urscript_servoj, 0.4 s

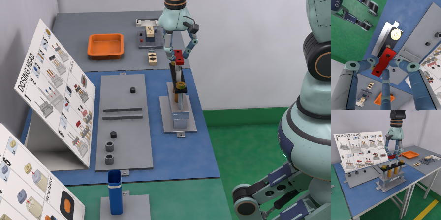R joints 9 1 108 1 62 -11, 382 -65 208, -3 -1 -100, 100 2 -3, 25, tips 0 -26 147, 14 9 146, -16 10 146. Torso joints 202. Camera 457 1102 811, -3 -82 -56, -100 3 1
servoj([0.1629, 0.0218, 1.8887, 0.0146, 1.0786, -0.1904])
rq_move(210)
set_thumb([0.000, -0.026, 0.147])
set_index([0.014, 0.009, 0.146])
set_middle([-0.016, 0.010, 0.146])
set_torso([0.202])

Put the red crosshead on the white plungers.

servoj([0.1479, 0.0337, 1.8911, -0.0098, 1.0720, -0.1755])
rq_move(237)
set_thumb([0.000, -0.019, 0.145])
set_index([0.014, 0.004, 0.144])
set_middle([-0.017, 0.006, 0.145])
